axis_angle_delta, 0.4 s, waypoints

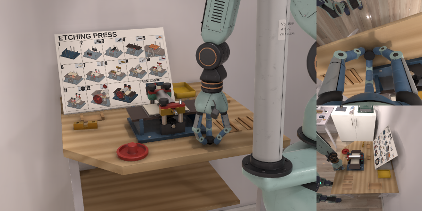R 277 153 17, 0 0 -100, 76 65 0, 23, tips 0 -20 146, 17 9 146, -17 10 146. Base. Camera -558 561 482, 89 -27 -36, -30 -95 -2

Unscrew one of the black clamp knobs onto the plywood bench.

position: 0.0 0.0 -0.1; rotation: -0.29 0.24 0.93 0.2; gripper: 3.4; thumb: 0.0 -0.5 0.0; index: 0.5 0.3 0.0; middle: -0.5 0.3 0.0
base: 0.0 0.0 0.0
